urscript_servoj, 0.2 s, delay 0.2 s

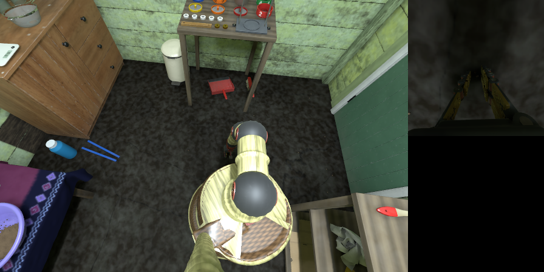R joints 33 103 36 30 1 11 -12, 414 -249 23, 0 0 -100, 38 93 0, 28. Torso joints 15. Base. Head -25 64. Camera 32 161 1485, 39 -18 -90, -42 -91 0
servoj([0.5773, 1.8008, 0.6252, 0.5157, 0.0207, 0.1935, -0.2123])
rq_move(201)
set_torso([0.015])
set_base([0.000, 0.000, 0.0000])
set_head([-0.4377, 1.1184])

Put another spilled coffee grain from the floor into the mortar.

servoj([0.5787, 1.8310, 0.6032, 0.4965, 0.0196, 0.2066, -0.2911])
